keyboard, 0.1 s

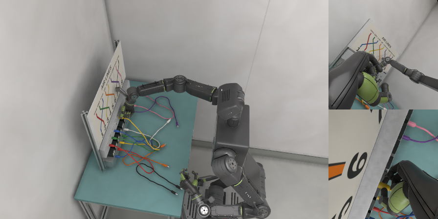R -306 1576 1237, -48 63 -61, 12 74 66, 0, tips 14 37 105, 18 60 109, 6 45 62, -10 43 56, -22 42 50. L 113 1496 826, 10 -9 99, 87 49 -4, 17, tips 17 -25 106, 17 -69 108, 6 -44 75, -10 -40 66, -21 -39 59. Base. Camera 1746, -1 77 64, 100 2 0

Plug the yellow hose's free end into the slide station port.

R> a1 k3 x1
